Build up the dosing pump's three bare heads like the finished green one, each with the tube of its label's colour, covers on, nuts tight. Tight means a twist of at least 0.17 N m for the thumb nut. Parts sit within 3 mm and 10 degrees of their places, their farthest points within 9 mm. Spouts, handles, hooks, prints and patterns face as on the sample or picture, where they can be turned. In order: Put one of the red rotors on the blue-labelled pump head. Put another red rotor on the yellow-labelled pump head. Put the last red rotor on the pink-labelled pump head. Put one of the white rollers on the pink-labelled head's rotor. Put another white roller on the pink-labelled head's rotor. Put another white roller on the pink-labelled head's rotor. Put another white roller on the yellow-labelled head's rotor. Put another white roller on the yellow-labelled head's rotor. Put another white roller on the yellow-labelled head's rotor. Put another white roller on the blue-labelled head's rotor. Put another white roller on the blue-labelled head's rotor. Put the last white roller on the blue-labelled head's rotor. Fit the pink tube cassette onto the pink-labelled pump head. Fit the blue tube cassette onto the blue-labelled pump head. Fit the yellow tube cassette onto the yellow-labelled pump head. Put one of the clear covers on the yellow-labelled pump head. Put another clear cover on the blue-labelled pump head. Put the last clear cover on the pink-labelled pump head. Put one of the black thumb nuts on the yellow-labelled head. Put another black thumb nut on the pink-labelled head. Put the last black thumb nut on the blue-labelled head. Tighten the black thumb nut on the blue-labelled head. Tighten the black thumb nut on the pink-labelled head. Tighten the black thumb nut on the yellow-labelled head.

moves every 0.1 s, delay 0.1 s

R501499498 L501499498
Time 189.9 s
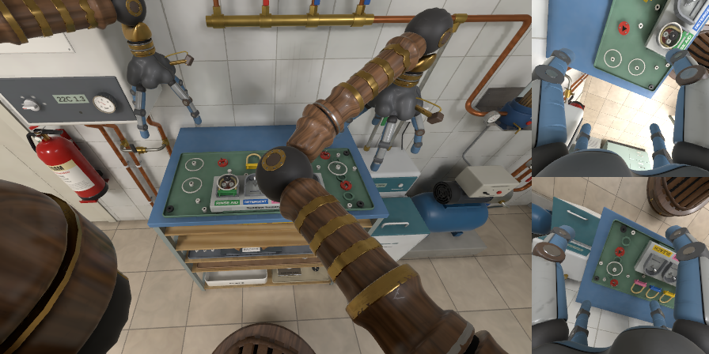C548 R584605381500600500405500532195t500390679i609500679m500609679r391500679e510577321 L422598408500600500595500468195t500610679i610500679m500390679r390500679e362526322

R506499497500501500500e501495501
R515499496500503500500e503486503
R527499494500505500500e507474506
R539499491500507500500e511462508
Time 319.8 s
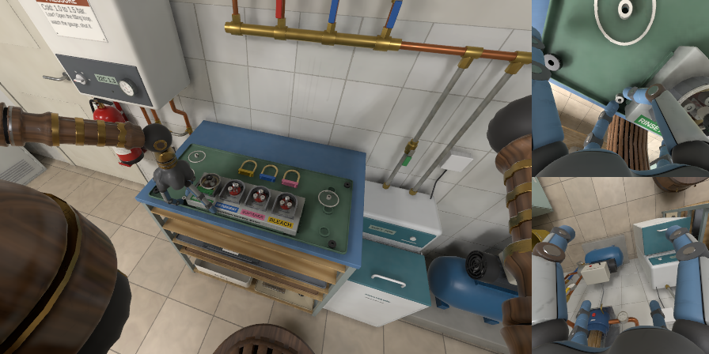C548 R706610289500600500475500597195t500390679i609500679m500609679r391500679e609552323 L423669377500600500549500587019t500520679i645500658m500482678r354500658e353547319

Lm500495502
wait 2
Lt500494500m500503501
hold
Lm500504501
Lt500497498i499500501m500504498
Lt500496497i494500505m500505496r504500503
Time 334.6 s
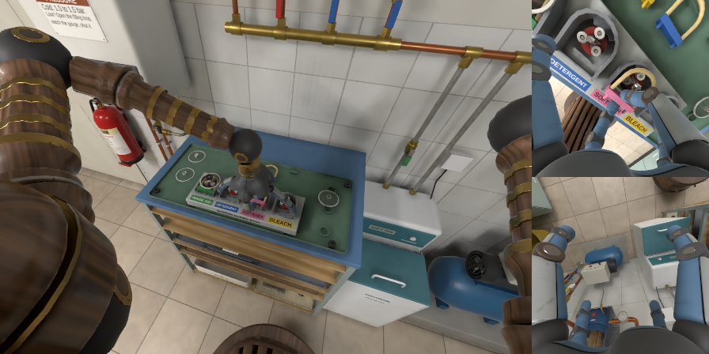C548 R706610289500600500475500597195t500390679i609500679m500609679r391500679e610552323 L492656363505599514531486594007t500513678i632500667m500486677r366500666e396540358

L499509498
L498507497
L498507497
L498508497
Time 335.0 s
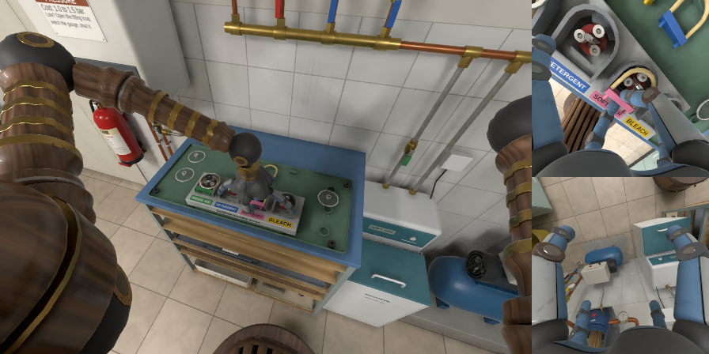C548 R706611289500600500475500597195t500390679i609500679m500609679r391500679e609552323 L492658363505599514531486594007t500513678i632500667m501486677r366500666e395541358

hold
Li508499494m500518489r493500495
hold
hold
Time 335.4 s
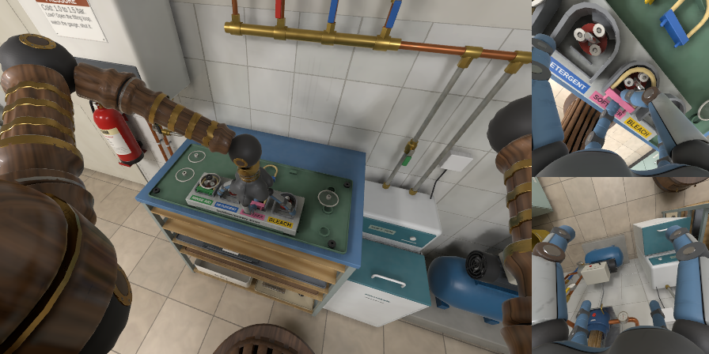C548 R706610289500600500475500597195t500390679i609500679m500609679r391500679e609552323 L492659363505599514532485594007t500514678i634500666m500487677r365500665e395542358

L499502499t500490495i499500500m500510495r501500500
L499500499t500501500i495501504m500501500r505500503
L499498499m500499500r504500503
L499497499t500502500
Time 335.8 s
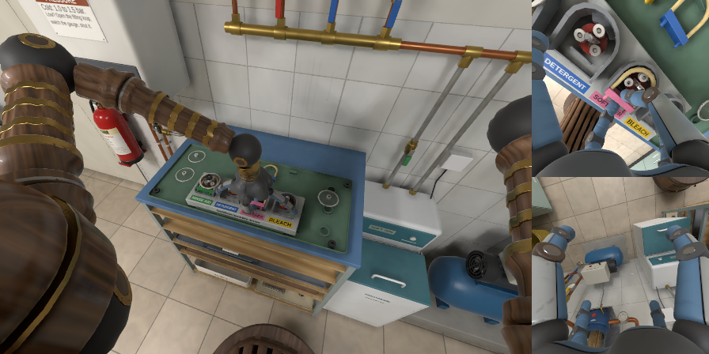C548 R706610289500600500475500597195t500390679i609500679m500609679r391500679e609552323 L492659363505599514531486594009t500514679i637500663m500485678r362500663e395542358

L502491498t500502499m500499499r501500501
L504484498t500502499m500498499
L508482499499503501500t500509500i504500497m500490500r496500498
L510486502496508502500t500514500i508500495m500485501
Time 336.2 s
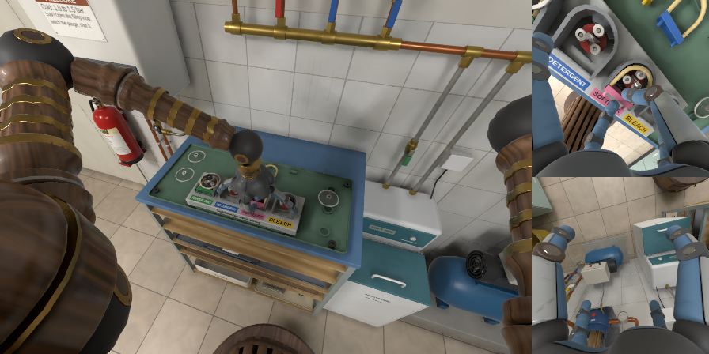C548 R706610289500600500475500597195t500390679i609500679m500609679r391500679e609552323 L493655362504599514531486594014t500517678i634501665m500484677r364500664e396539357

L508492510493515503500t500515501i508500495m500484502r496500497
L503497517491522504500i507500496r495500496
L501499518491522505500i504500497
L500500514493518505500t500501500r497500498
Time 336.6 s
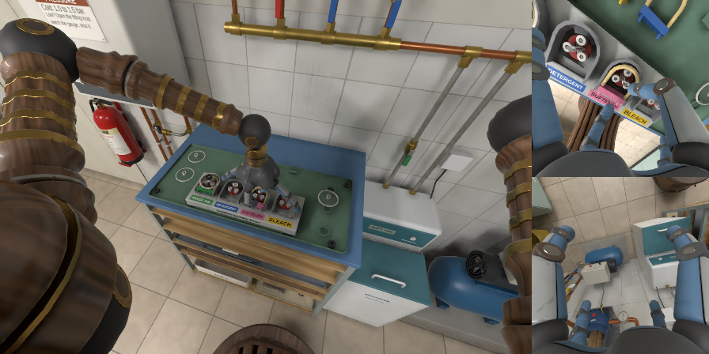C548 R706610289500600500475500597195t500390679i609500679m500609679r391500679e609552323 L496651366502600504551496586046t500533679i644500659m500468679r359500661e400537359

L500501507496510503500r498500499
L499503502r498500499
L499505500500501500500
L499507499
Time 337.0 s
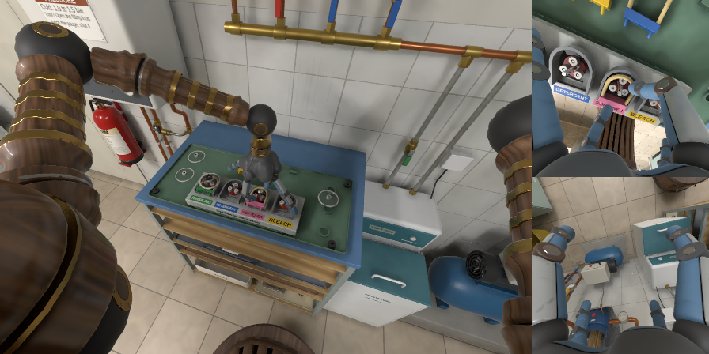C548 R706610289500600500475500597195t500390679i609500679m500609679r391500679e609552323 L496652370497600496565505576048t500534679i646500658m500466679r355500658e403538361

L499508499
L499509499
L499511498499499501500
L498514498497499503500t500503502
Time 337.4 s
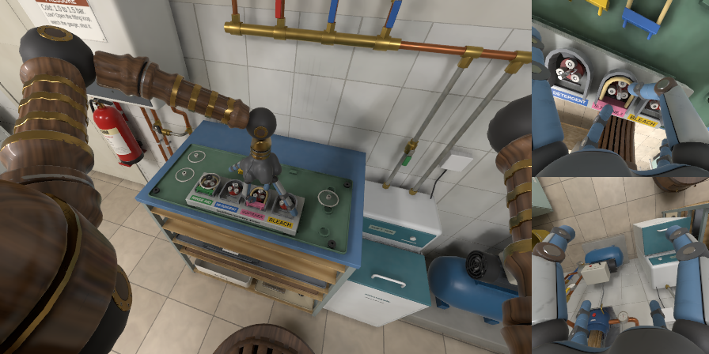C548 R706610289500600500475500597195t500390679i609500679m500609679r391500679e609552323 L496654371497600497566504575047t500532678i646500658m500466679r354500658e404540362

L497516497496500503500
L496519497495500503500t500506503
L497517497496500503500t500505503
L497513497t500508505m498495503
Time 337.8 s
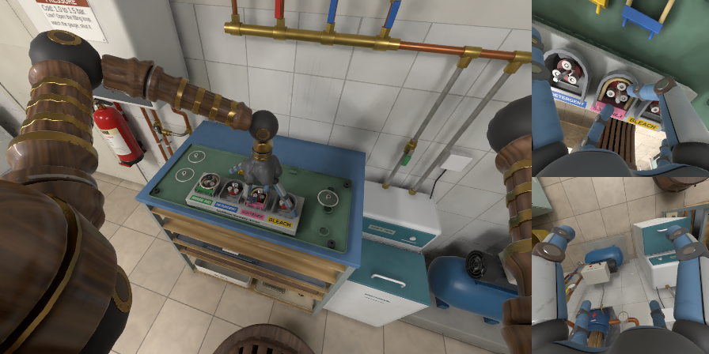C548 R706611289500600500475500597195t500390679i609500679m500609679r391500679e609552324 L496656371495600495565507575040t500529676i646500658m501469677r354500658e405542363

L496507497499500500500t500506503m499498501
L496502496501500499500t500502501i496500503m499503499r503500503
L496500496501500499500t500498500i492500506m499507498r507500506
Lt500498500i492500506m499505499r507500506
